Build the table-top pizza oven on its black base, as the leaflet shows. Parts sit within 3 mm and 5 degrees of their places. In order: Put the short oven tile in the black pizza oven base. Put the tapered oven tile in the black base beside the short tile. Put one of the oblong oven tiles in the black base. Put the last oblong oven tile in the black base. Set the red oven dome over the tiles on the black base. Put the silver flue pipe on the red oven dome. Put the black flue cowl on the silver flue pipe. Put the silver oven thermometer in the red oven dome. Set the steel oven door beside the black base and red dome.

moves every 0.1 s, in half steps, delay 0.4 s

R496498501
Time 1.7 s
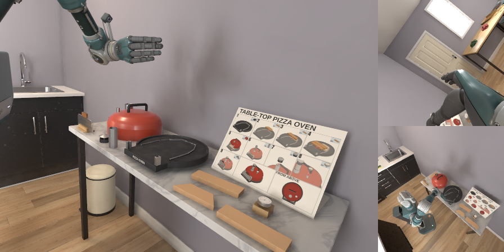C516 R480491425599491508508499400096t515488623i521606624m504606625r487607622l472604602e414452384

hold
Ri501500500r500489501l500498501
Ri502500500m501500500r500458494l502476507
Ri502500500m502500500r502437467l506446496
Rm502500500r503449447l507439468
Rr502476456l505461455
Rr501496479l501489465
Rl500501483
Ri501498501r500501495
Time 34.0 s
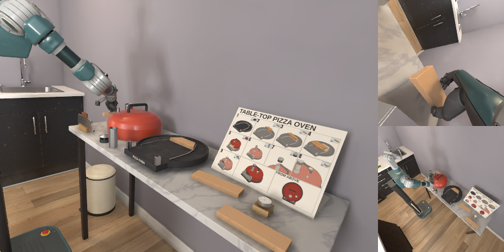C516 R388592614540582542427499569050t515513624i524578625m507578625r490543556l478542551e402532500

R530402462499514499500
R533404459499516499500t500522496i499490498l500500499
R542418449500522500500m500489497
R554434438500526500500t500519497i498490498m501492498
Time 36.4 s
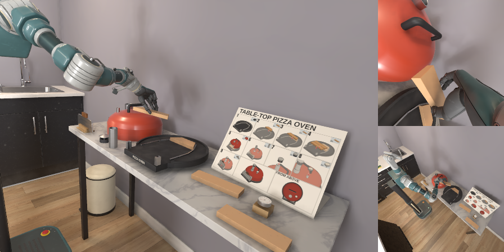C516 R465569528555582481534499594049t515514624i524579626m507576625r490543556l478542551e417517433

R564542428500528500500
R561540434500528497500
R545540446499522499500
R531538463500514500500
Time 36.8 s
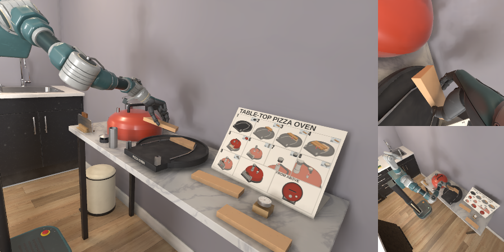C516 R480579511549582470554499584049t515514624i524579626m507576625r490543556l478542551e415517430

R514534483500508500500
R501530493
R496518501
hold
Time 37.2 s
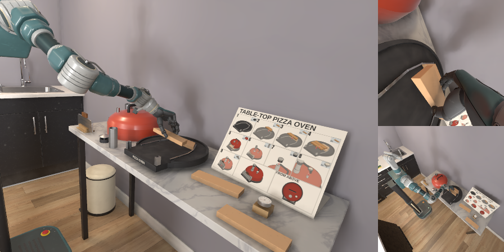C516 R491587500544582462566499575049t515514624i524579626m507576625r490543556l478542551e414519431

hold
hold
hold
hold
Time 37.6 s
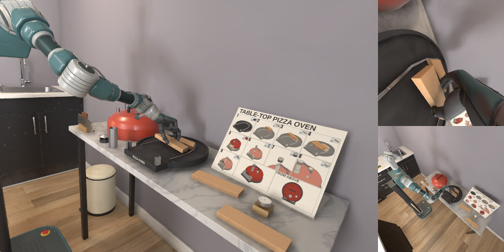C516 R492593498543582461568499573049t515514624i524579626m507576625r490543556l478542551e413523433

R497494500
hold
R496494501
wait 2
R494504497503502486500
R494510494507504476500
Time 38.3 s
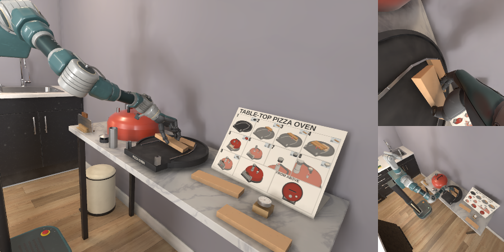C516 R492593498543582461568499574049t515514624i524579626m507576625r490543556l478542551e413523433

R492514494506504483500
R497510497
R497508500
R499504499499500499500
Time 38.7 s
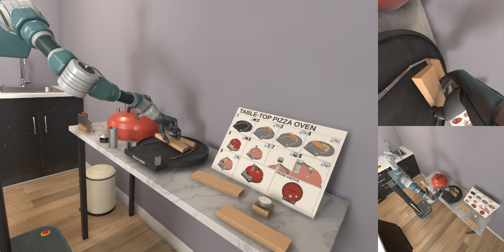C516 R492594498548579462568494573049t515514624i524579626m507576625r490543556l478542551e410526433

R499502499497500497500
R496504499496500496500
R496504501496500496500
R494502503496500496500
